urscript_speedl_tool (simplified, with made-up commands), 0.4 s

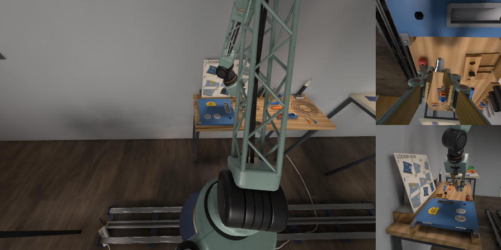R 422 632 715, 60 80 -6, 12 -2 99, 24. Base. Camera 774, 0 77 64, 100 0 0

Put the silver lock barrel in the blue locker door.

speedl(in_tool([0.105, -0.024, 0.104, -0.16, -0.04, -0.25]), a=5)
rq_move(222)
set_base([0.000, 0.000, 0.000])
